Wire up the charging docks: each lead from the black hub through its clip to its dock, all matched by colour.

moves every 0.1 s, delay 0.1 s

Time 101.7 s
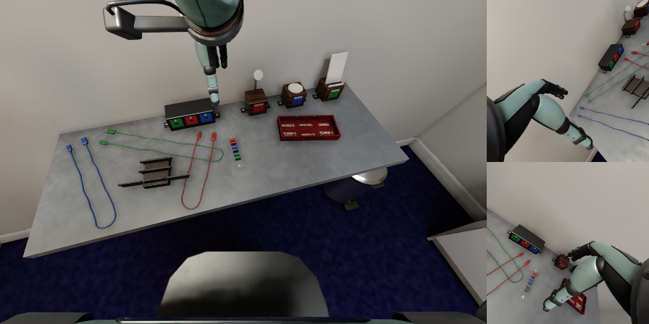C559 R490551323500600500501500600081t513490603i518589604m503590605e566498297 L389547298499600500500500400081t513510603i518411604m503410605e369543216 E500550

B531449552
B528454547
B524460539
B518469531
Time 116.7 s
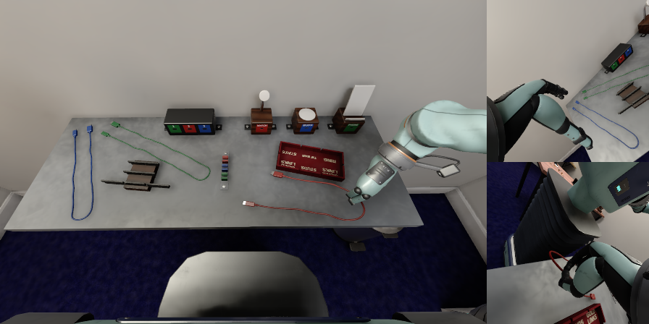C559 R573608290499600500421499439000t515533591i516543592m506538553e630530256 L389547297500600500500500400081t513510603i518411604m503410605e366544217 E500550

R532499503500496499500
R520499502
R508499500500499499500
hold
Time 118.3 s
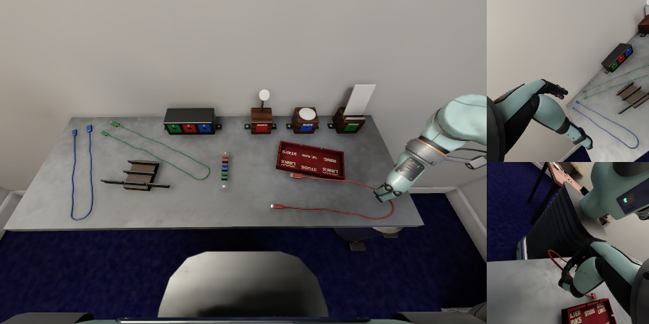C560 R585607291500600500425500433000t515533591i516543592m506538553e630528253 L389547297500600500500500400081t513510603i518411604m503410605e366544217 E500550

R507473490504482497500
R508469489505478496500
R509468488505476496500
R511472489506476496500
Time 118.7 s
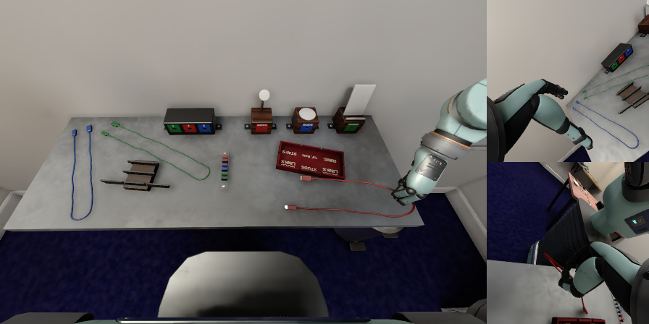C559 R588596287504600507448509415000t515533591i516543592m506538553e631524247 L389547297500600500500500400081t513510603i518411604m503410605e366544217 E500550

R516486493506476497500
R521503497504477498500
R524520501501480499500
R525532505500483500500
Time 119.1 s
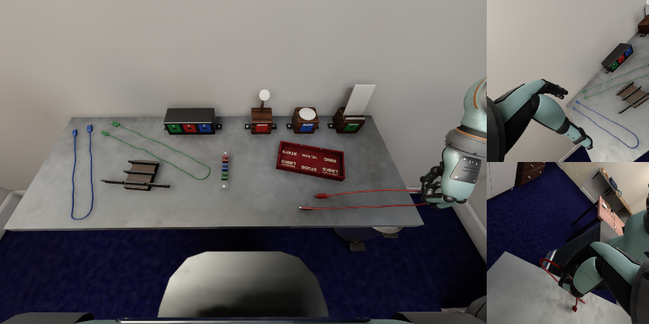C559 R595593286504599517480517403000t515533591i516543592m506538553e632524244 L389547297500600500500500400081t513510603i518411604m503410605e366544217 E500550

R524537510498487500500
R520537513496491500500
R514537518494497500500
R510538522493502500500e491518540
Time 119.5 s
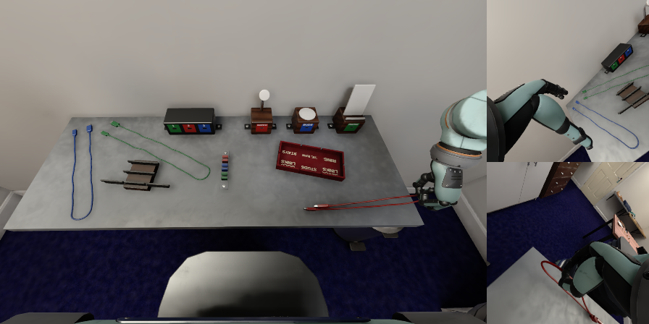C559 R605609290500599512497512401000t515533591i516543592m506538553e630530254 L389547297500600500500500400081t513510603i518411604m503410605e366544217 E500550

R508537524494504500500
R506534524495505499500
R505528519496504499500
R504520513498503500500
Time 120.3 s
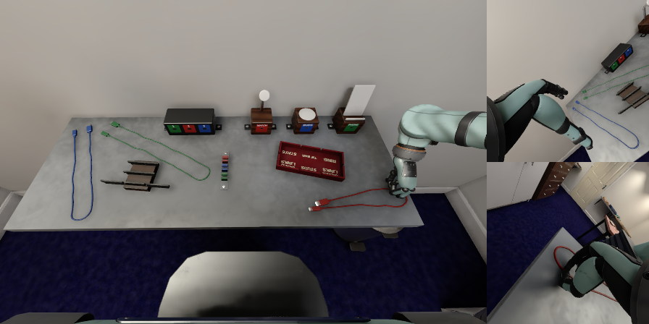C559 R609629303500600500490500400000t515534591i516543592m506538553e625541272 L389547297500600500500500400081t513510603i518411604m503410605e366544217 E500550

R501497499500506500500
R503494499500512500500
R504492498500517500500
R505490497500521500500
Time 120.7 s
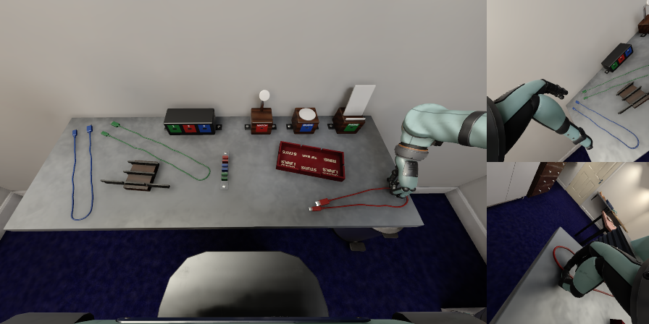C559 R610628303500600500478500402000t515534591i516543592m506538553e626540270 L389547297500600500500500400081t513510603i518411604m503410605e366544217 E500550

R505489497500523500500
R505490497501523500500
R505492497500523500500
R505494497500523500500
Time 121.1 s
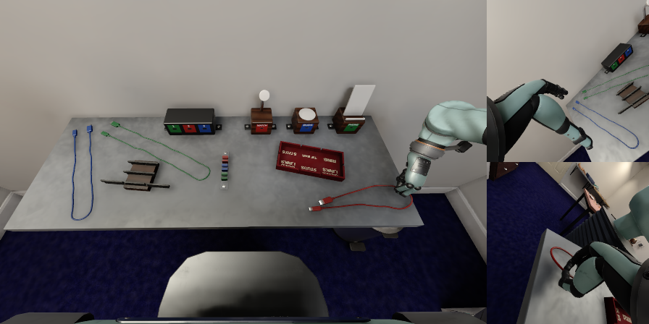C559 R612624302500600500446501416000t515534591i516543592m506538553e628538264 L389547297500600500500500400081t513510603i518411604m503410605e366544217 E500550

R504499497500522500500
R504503497500522500500
R505505497500522501500
R505507496501523501500e506505486 Le500499500
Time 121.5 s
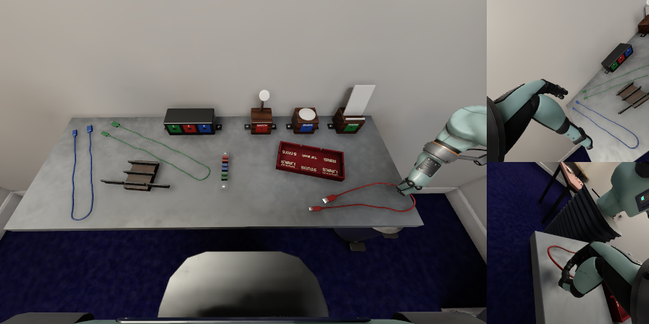C559 R614625301500600500421500439000t515534591i516543592m506538553e630538259 L389547297500600500500500400081t513510603i518411604m503410605e366544217 E500550

R505508496501522500500e507508483 Le500499500
R505507496500521500500e506509484 Le500499500
R503505497500517500500e504507488
R502503498501512500500e503505490 Le500500502
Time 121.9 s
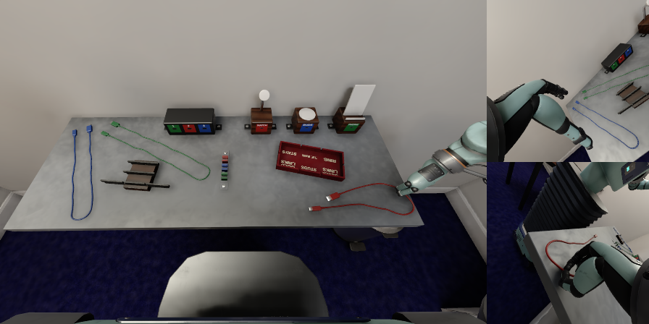C559 R616628300500600500406500467000t515534591i516543592m506538553e633541253 L389547297500600500500500400081t513510603i518411604m503410605e366543217 E500550

R501501499501507500500
hold
hold
hold
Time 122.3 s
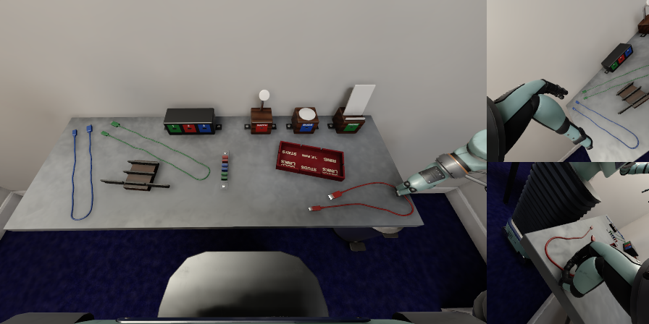C559 R616629299500600500403500476000t515534591i516543592m506538553e633541251 L389547297500600500500500400081t513510603i518411604m503410605e366543217 E500550

hold
Rt504522485i505480485
Rt501506502i500496504m500499504
Rt500480512i497526513m500499508
Rt499468511i496537511m500500506
Rt498460507i497543507m500500503
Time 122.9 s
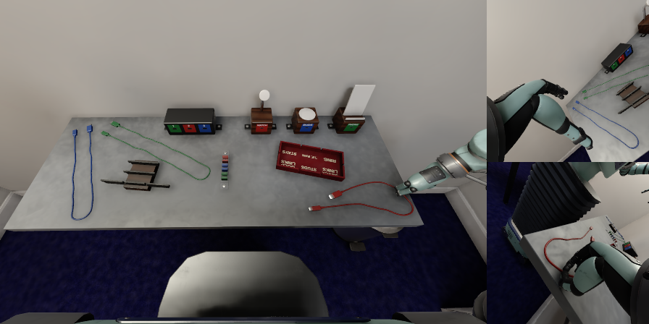C559 R616628300500600501403501476000t515530598i515546598m506536558e634540251 L389547298500600500500500400081t513510603i518411604m503410605e366544217 E500550

Rt498459502i498545501m500500502
Rt499465496i500542495m500500503
Rt500492499i500542493
Rt500507501i500539490
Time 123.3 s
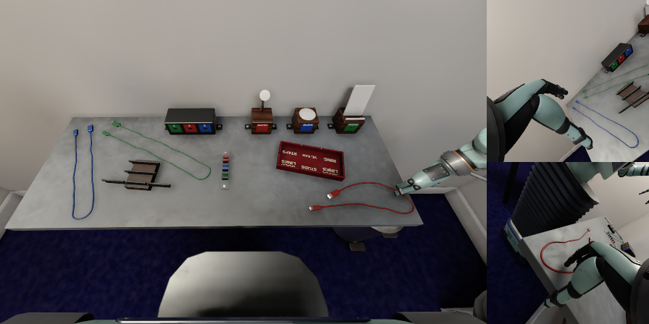C559 R617626300499600501403499475057t513486602i513574605m506537562e633541252 L389547298500600500500500400081t513510603i518411604m503410605e366544218 E500550

Rt500511502i501520491
Rt500508501i501502499
Ri500495502
Ri500490505
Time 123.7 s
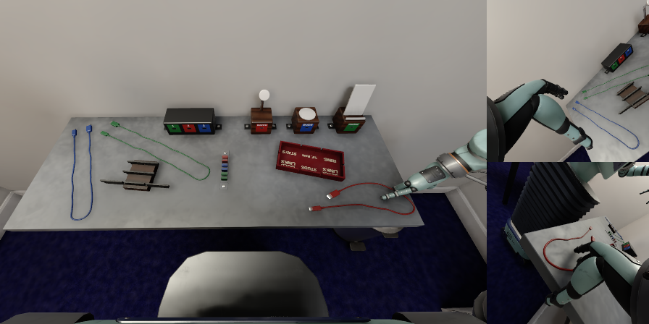C560 R616629299499600500403499475061t513497604i513605596m506537562e633541251 L389547297500600500500500400081t513510603i518411604m503410605e366543217 E500550

Ri500485506
Ri501482506
Ri501479507
R502502499i501478506
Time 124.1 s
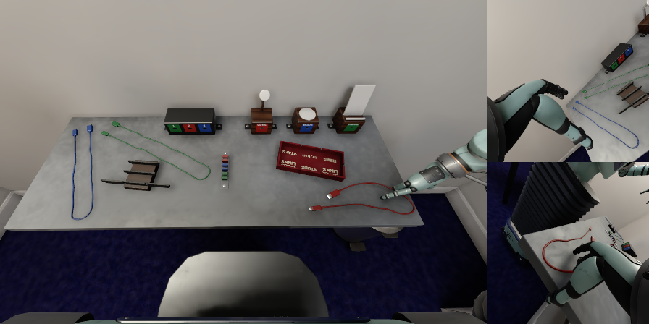C559 R616628300499600500403499475057t513498604i513598598m506537562e634541251 L389547297500600500500500400081t513510603i518411604m503410605e366543217 E500550

Ri501476506
Ri501474506
Ri501473506
R503499500i501472505
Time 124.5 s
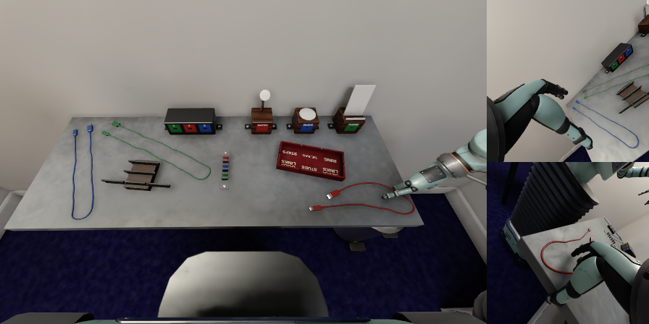C559 R616628300498600500403498475054t513498604i512592601m506537562e634541251 L389547298500600500500500400081t513510603i518411604m503410605e367543217 E500550

R503488500i502471504
R500480500i502476502e502492490
R495475499i500499500e502492488
R494479497i499513500e501493492
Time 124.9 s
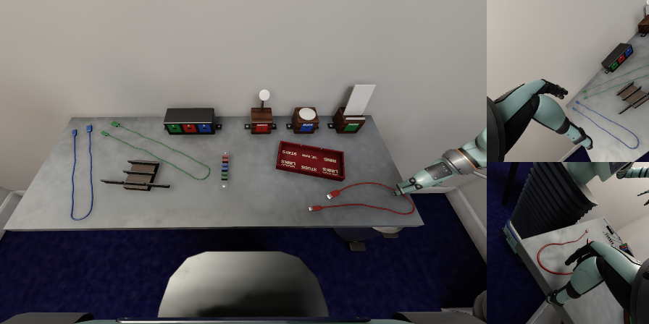C560 R615622299499600500403500475040t513498604i514563605m506537562e633537247 L389547297499600500500500400081t513510603i518411604m503410605e366543217 E500550

Ri499516499e500496497
R498497499i499511499
hold
hold
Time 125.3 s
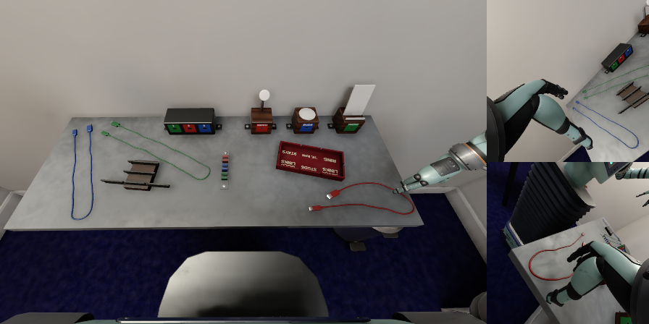C559 R614618299500600501403500475048t513498604i513579605m506537562e634536246 L389547297500600500500500400081t513510603i518411604m503410605e366543217 E500550

R488497501500502500500t500503497i500495493
R473495502500504500500t500508491i500490487
R459494503500507500500t500511487i501490487
R450493504500509500500t500511490i501491493
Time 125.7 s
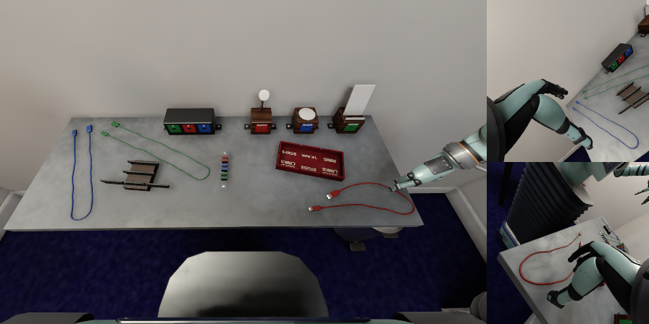C559 R606617300501600500402501480037t513504599i513571596m506537562e633536246 L389547297499600500500500400081t513510603i518411604m503410605e366543217 E500550

R444494504500513500500t500510494i501490498
R441496504500517501500t501510498i501489500
R440497505500519501500t502512499i501495500
R440498505500521501500i500495500e497506516
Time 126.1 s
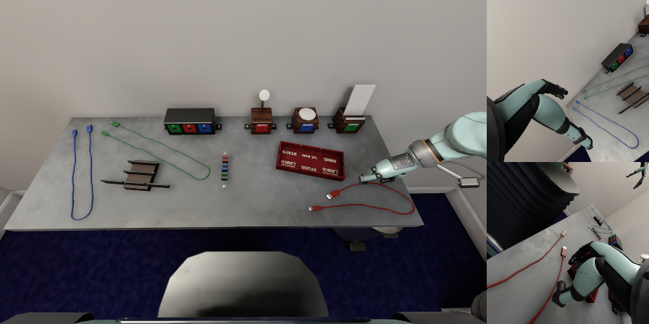C559 R581615303501600499400501501019t514517591i514559592m506537562e633538249 L389547297500600500500500400081t513510603i518411604m503410605e366543217 E500550

R441499505501522501500t500501500i501497499e495508521
R440499504501522500500t500503498i502489496m500500498e492515528
R439498504500522501500t499497500i500498500m499500500e489520534
R440498504500522501500t500502500
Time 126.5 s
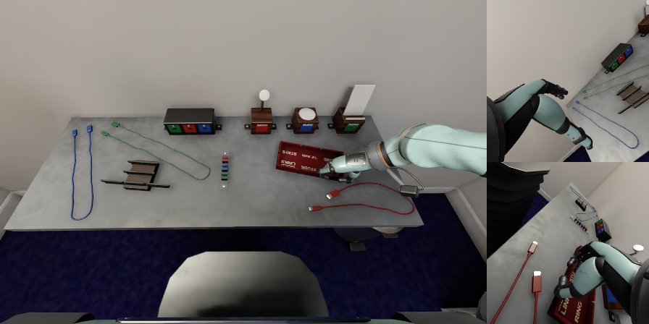C559 R555616305502600499406502533009t514523590i515552590m506537562e630544262 L389547298500600500500500400081t513510603i518411604m503410605e366544217 E500550

R440499504501522501500t500506498i500496499m500499500
R440498506502522501500t501501500i500501500m500500501
R440498506501522501500t501500501i500502501
R440498506501523500500t500498501
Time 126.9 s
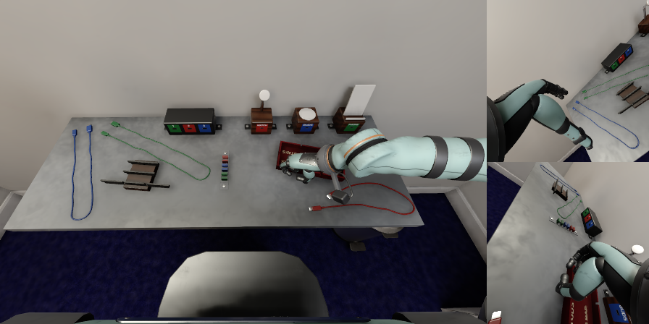C560 R529615307500600498421501561006t515525590i515552590m505536562e616560281 L389547297499600500500500400081t513510603i518411604m503410605e366543217 E500550

R440498506502523500500
R440499505502521500500
R440502505501518500500
R441506505501515500500
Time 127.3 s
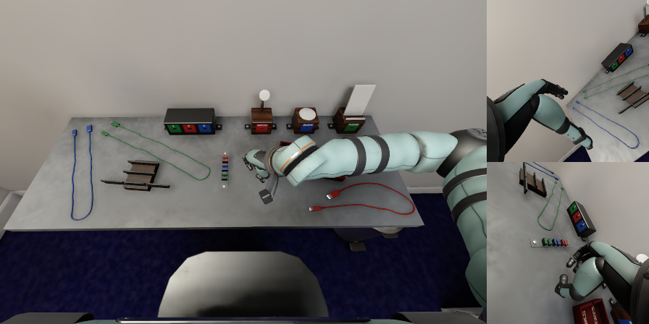C560 R503615310500600499444501583009t514524590i515555592m505537563e587572298 L389547297500600500500500400081t513510603i518411604m503410605e366543217 E500550

R446510504501511500500
R452512503501506500500
R462511502501503501500e459507501
R473508502501502501500
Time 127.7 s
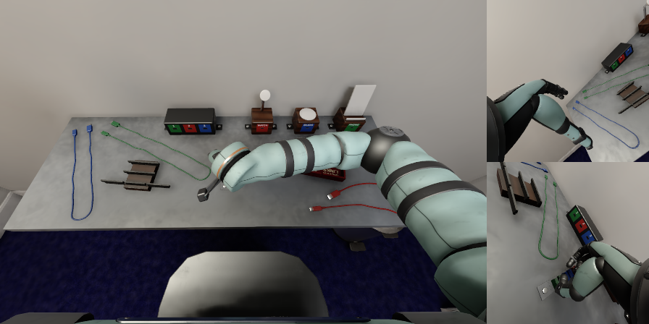C560 R480620312500600499456501590009t514524590i515555592m505537563e564577301 L389547297500600500500500400081t513510603i518411604m503410605e367543217 E500550

R487504501
R497501500
hold
hold
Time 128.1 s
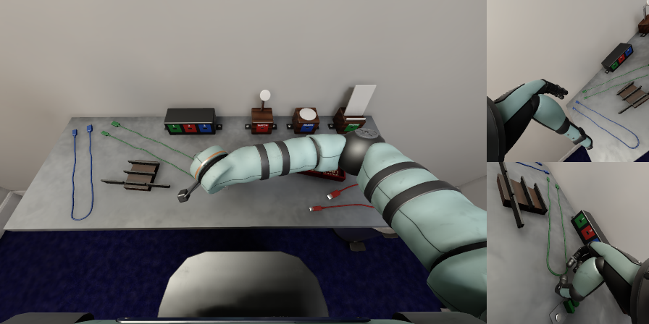C560 R475622313500600500457500590009t514524590i515555592m505537563e560578301 L389547297500600500500500400081t513510603i518411604m503410605e367543217 E500550

hold
hold
R496505497500498500500
R492511495500497500500
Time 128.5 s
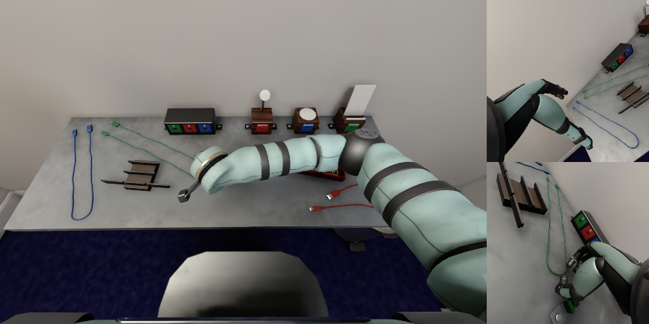C560 R474623313500600500456500590009t514524590i515555592m505537563e559578301 L389547297500600500500500400081t513510603i518411604m503410605e366543217 E500550

R495512496
R499510498501499500500
R501508499
R501507499500500500500
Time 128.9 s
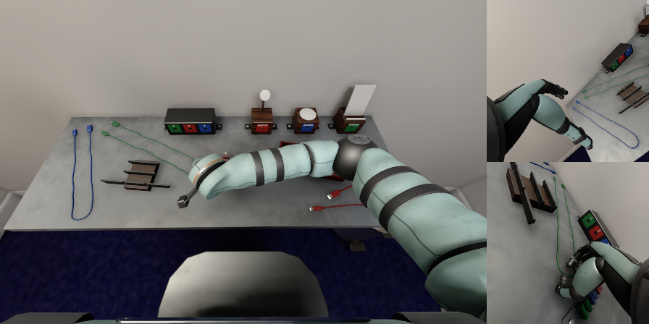C560 R472628312500600500454500589009t514524590i515555592m505537563e558581300 L389547297500600500500500400081t513510603i518411604m503410605e367543217 E500550

R501505499
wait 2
Rt500502501i500498501
Rt500505501i500496501
hold
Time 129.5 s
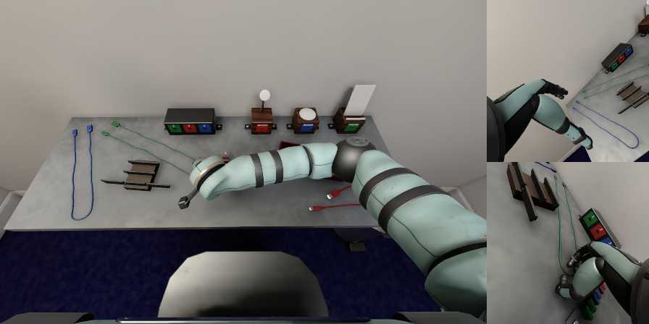C559 R472629312500600500455500589008t514525590i515554591m505537563e558581299 L389547297500600500500500400081t513510603i518411604m503410605e366543217 E500550

Rt500503500i500496501
Ri500496501
Rt500501500i500496501
Rt500502500i500496501
Rt500503500i500496500
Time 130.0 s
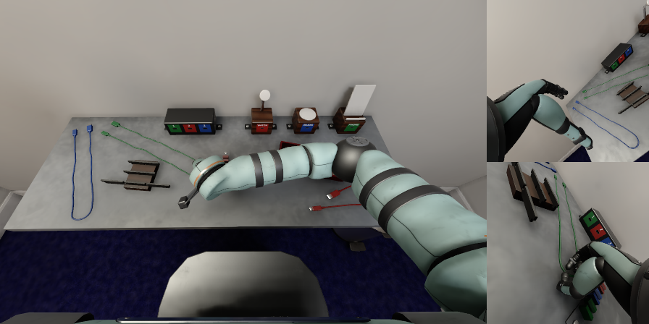C559 R472629312500600500455500589001t514529590i515548591m505537563e558581299 L389547297500600500500500400081t513510603i518411604m503410605e366543217 E500550

Rt500504500i500496500
Rt500504500i500496500
Rt500504500i500496500
hold
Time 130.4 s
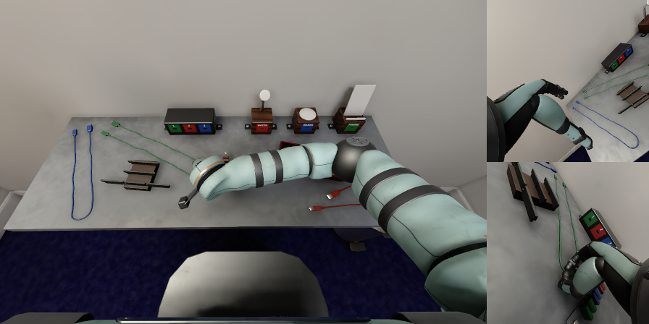C559 R472629312500600500455500589000t514532591i516544592m505537563e558581300 L389547297500600500500500400081t513510603i518411604m503410605e366543217 E500550

Rt500504500i500496500
Rt501504498i501496498m500500499
Rt503514491i503487491m500500497
Rt504522483i505480483
R501501499t504524481i505479481m500500497
R501498499i505479482m500500497
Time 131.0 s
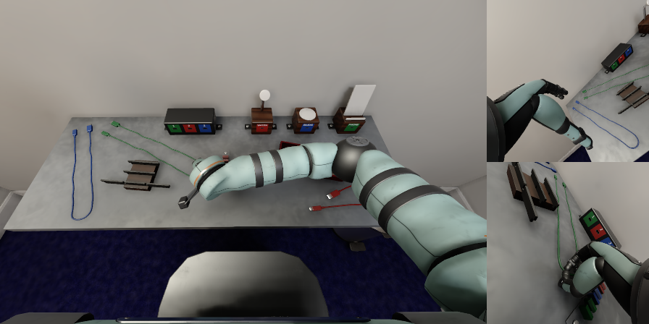C559 R472629312500600500455500589000t515533590i516544591m505537560e558581299 L389547297500600500500500400081t513510603i518411604m503410605e366543217 E500550

R501494499
R501488499m500500497
R501486499i505478481
R501490499t505524481m500500497
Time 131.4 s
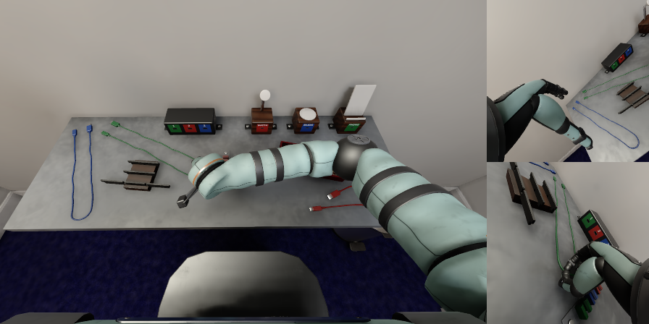C560 R472626312500600500455500589000t515533591i516544592m505537556e558580300 L389547297500600500500500400081t513510603i518411604m503410605e366543217 E500550

R501495499
Rt505525480i506478480m500500498
Rm500501498
R502497500i506478479
R505486501499498499500
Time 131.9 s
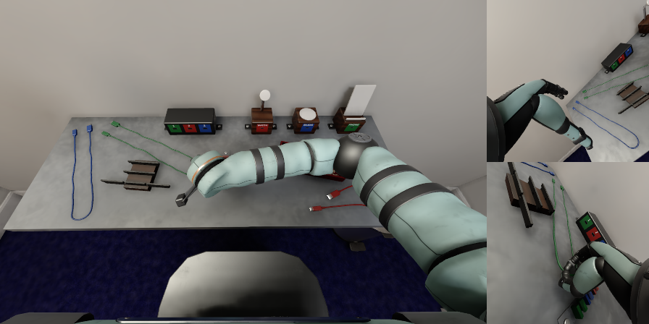C560 R472625312500600500455500589000t515533591i516543592m505537553e558579300 L389547297500600500500500400081t513510603i518411604m503410605e366543217 E500550

R508473503498496499500
R511461506497495498500e510472512
R513453508497494497500
R514448508497493497500
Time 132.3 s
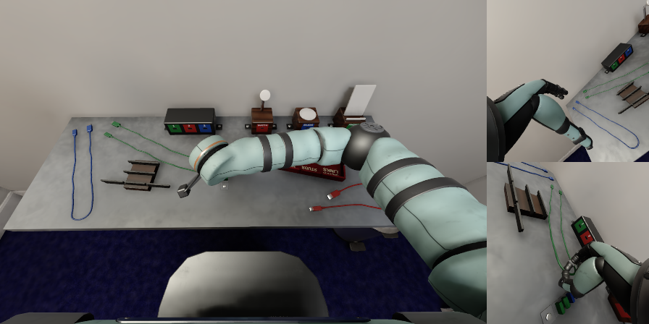C560 R476612314503600497449504586000t515533591i516543592m505538553e562568305 L389547297500600500500500400081t513510603i518411604m503410605e366543217 E500550

R515446508497493497500
R515446508496493497500
R515447507496492496500
R515447508497492496500
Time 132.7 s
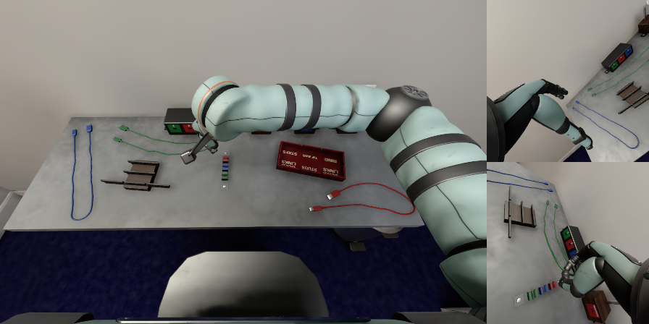C560 R482589318508599492440511580000t515533591i516543592m505538553e568551308 L389547297500600500500500400081t513510603i518411604m503410605e366543216 E500550

R515446508497493496500
R516446506497493496500e506467499
R518447503496492496500
R522449498496490495500
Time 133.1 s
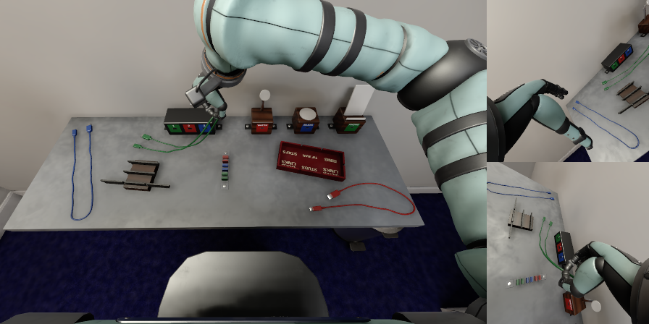C560 R489566321515598489432518571000t515533591i516543592m505538553e571536307 L389547297500600500500500400081t513510603i518411604m503410605e366543216 E500550

R525451493496488494500
R528455487496487492500
R531458483496486492500
R536462481497485492500e516476489
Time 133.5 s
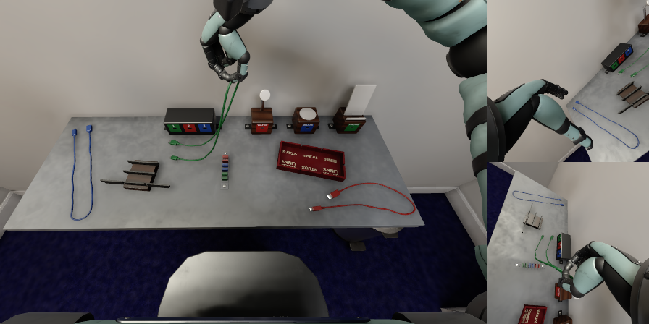C560 R501545317526596487423529556000t515533591i516543592m505538553e578521303 L389547297500600500500500400081t513510603i518411604m503410605e366543216 E500550

R541468481498484492500
R546476483498483494500
R550484485498482496500
R554495488499482498500
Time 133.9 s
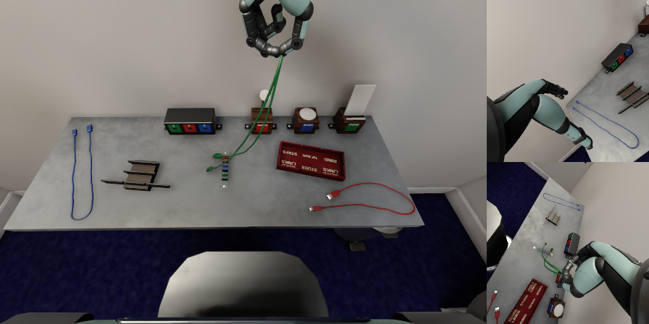C560 R519533310537593493414537535000t515533591i516543592m505538553e591515296 L389547297500600500500500400081t513510603i518411604m503410605e366543217 E500550

R555504491499482499500e541519484
R553515492499482500500e542527482
R549525494499482501500e542529476
R543535495499483502500
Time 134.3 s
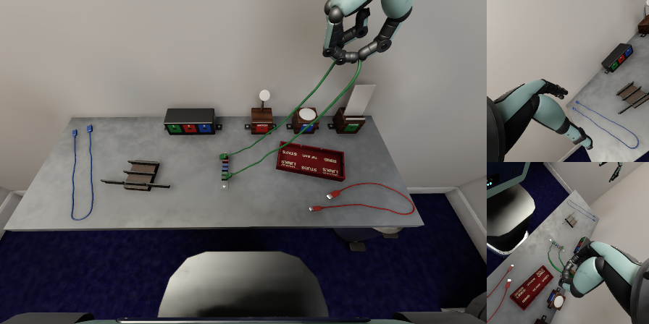C560 R541536306537593504407536510000t515533591i516543592m505538553e609525287 L389547297500600500500500400081t513510603i518411604m503410605e366543217 E500550

R539540496499484503500
R536544497498484503500
R534546497498484503500
R534546497497484504500e519543473
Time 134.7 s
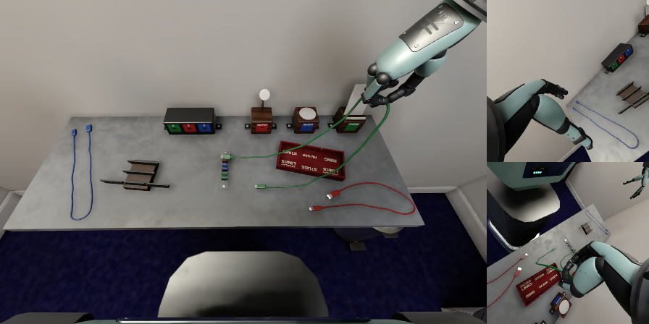C560 R558554305530595511406531485000t515533591i516543592m505538553e622543275 L389547297500600500500500400081t513510603i518411604m503410605e366543217 E500550

R534544498497485503500e515542474
R532543498498486503500e512535473
R530541497498486502500e511524473
R525532497498488501500e508515479
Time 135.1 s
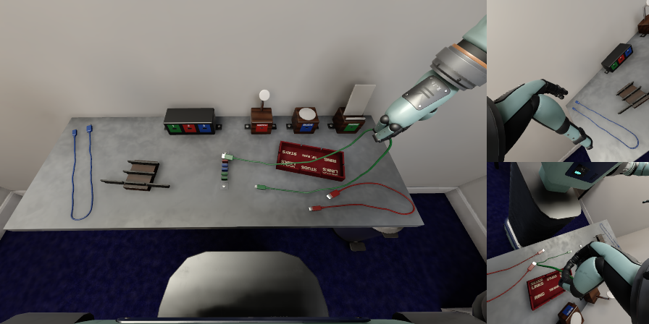C560 R571573305521597514410524463000t515534591i516543592m505538553e628558263 L389547297500600500500500400081t513510603i518411604m503410605e366544217 E500550

R518523498498492501500
R509512499499496500500
hold
hold
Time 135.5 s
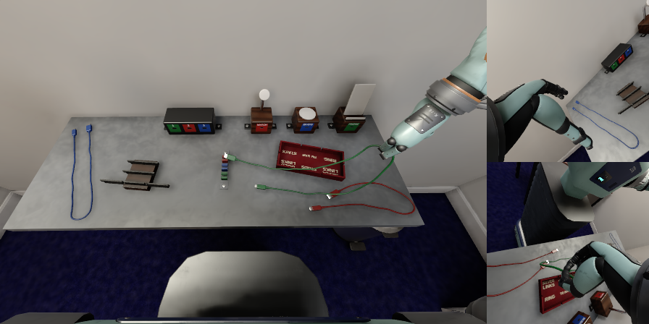C560 R578582304518597514414522453000t515534591i516543592m505538553e629561259 L389547297500600500500500400081t513510603i518411604m503410605e366543217 E500550

R500499499500500500500
hold
hold
hold
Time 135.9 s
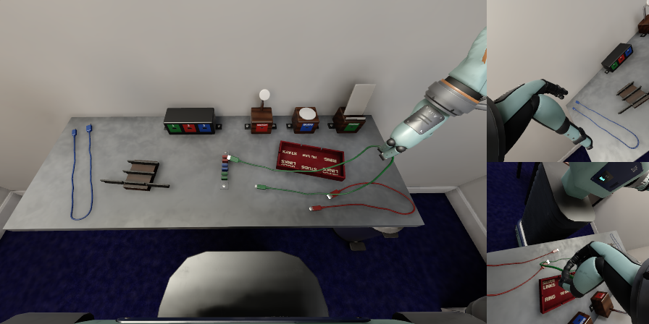C560 R578582304518597514414522453000t515534591i516543592m505538553e629561259 L389547297500600500500500400081t513510603i518411604m503410605e366543217 E500550

hold
hold
hold
hold
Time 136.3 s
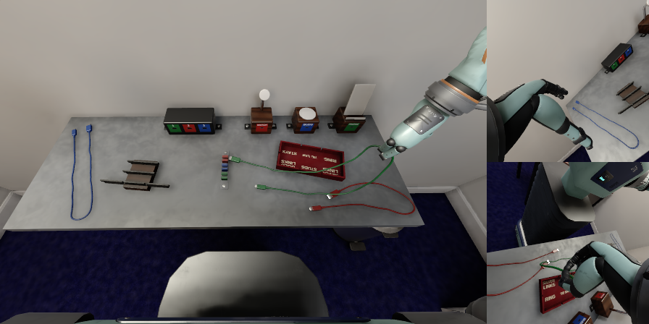C560 R578582304518597514414522453000t515534591i516543592m505538553e629561259 L389547297500600500500500400081t513510603i518411604m503410605e366543217 E500550

hold
Li499500500m500506500
Li498500500m500528495
Li496500500m501547477
Li496500500m501543464
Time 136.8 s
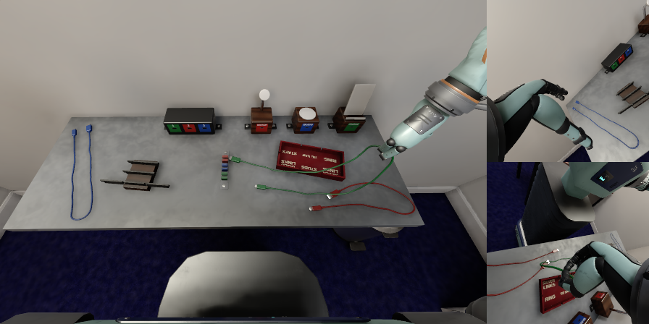C560 R578582304518597514414522453000t515534591i516543592m505538553e629561259 L389547297500600500500500400078t513510603i516411604m503429603e366543217 E500550

Lm503524467
hold
Lm500502493
Lm500501495
